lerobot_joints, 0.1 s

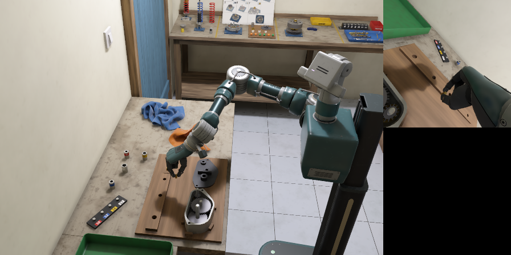R joints 99 20 -105 99 -123 60 -108, 577 89 103, 5 1 -100, 94 34 5, 0, tips 15 36 124, 16 55 126, 6 44 66, -10 42 59, -22 41 54. Torso joints 601. Base. Camera 273 1161 1128, 18 -79 -58, -98 -21 -1
{"j1.pos": 98.5, "j2.pos": 19.7, "j3.pos": -105.0, "j4.pos": 98.8, "j5.pos": -122.6, "j6.pos": 59.7, "j7.pos": -107.8, "grip.pos": 0, "thumb_x.pos": 14.9, "thumb_y.pos": 35.9, "thumb_z.pos": 124.3, "index_x.pos": 16.3, "index_y.pos": 54.7, "index_z.pos": 125.5, "middle_x.pos": 6.5, "middle_y.pos": 44.0, "middle_z.pos": 66.4, "ring_x.pos": -10.0, "ring_y.pos": 41.9, "ring_z.pos": 58.9, "little_x.pos": -21.8, "little_y.pos": 40.9, "little_z.pos": 53.7, "t1.pos": 601.0, "forward.pos": 0.0, "left.pos": 0.0, "turn_left.pos": 0.0}

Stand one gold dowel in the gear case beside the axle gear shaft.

{"j1.pos": 98.8, "j2.pos": 14.0, "j3.pos": -103.6, "j4.pos": 98.0, "j5.pos": -121.1, "j6.pos": 58.9, "j7.pos": -110.0, "grip.pos": 0, "thumb_x.pos": 15.7, "thumb_y.pos": 41.3, "thumb_z.pos": 123.1, "index_x.pos": 17.3, "index_y.pos": 48.3, "index_z.pos": 123.5, "middle_x.pos": 6.4, "middle_y.pos": 43.9, "middle_z.pos": 65.7, "ring_x.pos": -10.1, "ring_y.pos": 42.1, "ring_z.pos": 59.0, "little_x.pos": -21.6, "little_y.pos": 40.9, "little_z.pos": 53.8, "t1.pos": 600.9, "forward.pos": 0.0, "left.pos": 0.0, "turn_left.pos": 0.0}
